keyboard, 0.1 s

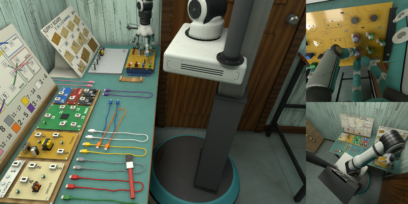R -41 605 1282, -1 100 1, 90 0 44, 19, tips 0 -18 146, 104 -34 136, 10 14 146, -11 14 146, -103 -33 137. Base. Camera 1461, 1 62 78, 100 -1 0

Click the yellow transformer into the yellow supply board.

> index 2 -1 -1 ring 0 1 0 little -1 0 -1
